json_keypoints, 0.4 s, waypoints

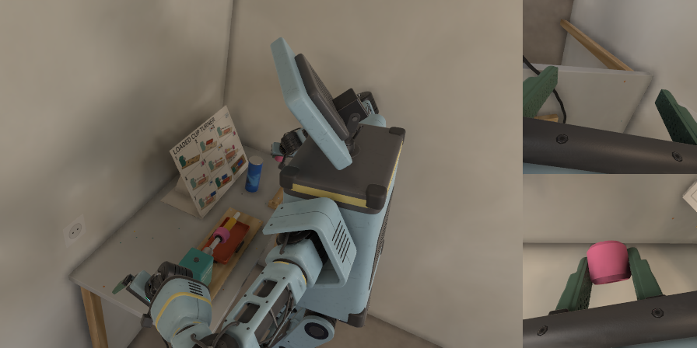R 328 -539 98, 34 -54 -77, 88 48 4, 39. L 380 399 149, 55 2 -83, 83 11 55, 110. Base. Camera -65 911 1135, 24 -76 -61, -90 -40 14
{"right": {"points": [287.3, -474.2, 190.8, 301.9, -552.8, 96.7, 353.3, -524.6, 99.3]}, "left": {"points": [314.2, 396.1, 249.2, 434.1, 406.0, 184.8, 326.4, 392.0, 113.3]}, "base": [0.0, 0.0, 0.000]}

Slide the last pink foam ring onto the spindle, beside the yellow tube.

{"right": {"points": [278.2, -472.6, 275.7, 279.6, -522.7, 163.0, 332.4, -500.2, 168.4]}, "left": {"points": [314.9, 395.7, 249.1, 434.5, 406.1, 184.3, 326.6, 391.4, 113.2]}, "base": [0.1, 0.4, 0.001]}
